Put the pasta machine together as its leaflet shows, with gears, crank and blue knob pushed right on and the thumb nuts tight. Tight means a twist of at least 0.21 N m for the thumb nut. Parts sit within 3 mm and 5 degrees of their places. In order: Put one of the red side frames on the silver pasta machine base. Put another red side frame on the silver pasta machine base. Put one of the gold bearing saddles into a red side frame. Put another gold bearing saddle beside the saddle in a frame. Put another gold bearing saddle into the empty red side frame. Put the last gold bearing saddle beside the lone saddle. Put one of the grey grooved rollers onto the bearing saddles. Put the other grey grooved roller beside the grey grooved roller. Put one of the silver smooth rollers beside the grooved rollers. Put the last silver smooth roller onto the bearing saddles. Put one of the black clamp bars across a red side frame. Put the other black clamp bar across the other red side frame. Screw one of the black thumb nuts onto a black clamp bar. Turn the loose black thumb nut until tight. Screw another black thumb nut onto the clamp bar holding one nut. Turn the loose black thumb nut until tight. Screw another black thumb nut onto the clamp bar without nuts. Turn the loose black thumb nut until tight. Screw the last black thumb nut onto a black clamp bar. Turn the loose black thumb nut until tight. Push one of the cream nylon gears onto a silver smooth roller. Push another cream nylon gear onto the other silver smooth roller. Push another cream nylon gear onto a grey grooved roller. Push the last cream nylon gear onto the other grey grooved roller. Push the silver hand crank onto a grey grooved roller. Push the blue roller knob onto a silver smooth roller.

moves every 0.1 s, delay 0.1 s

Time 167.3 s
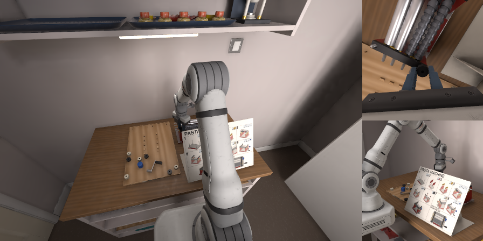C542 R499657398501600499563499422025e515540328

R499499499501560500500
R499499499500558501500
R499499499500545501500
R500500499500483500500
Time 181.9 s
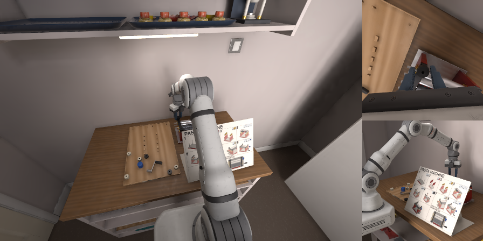C542 R493657426500600499567501574033e512557345

R500500500501440500500
R500499499500440500500
R500499500500441499500
R500500500500441500500
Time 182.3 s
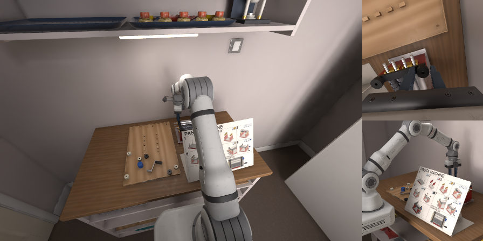C542 R493657427500600500480500598033e512557345

R500500500500441500500
R500500500500441500500
R500500500501440500500
R500500499500440500500
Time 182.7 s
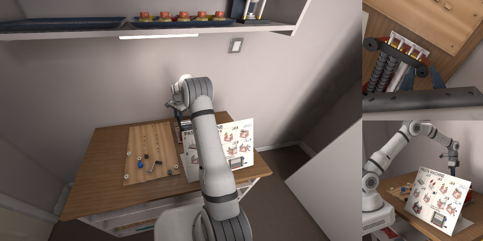C542 R493657427500600500420500560033e512557345

R501499499500448500467
R500499500500487500500
R500500500500530500500
R499500500500554500500
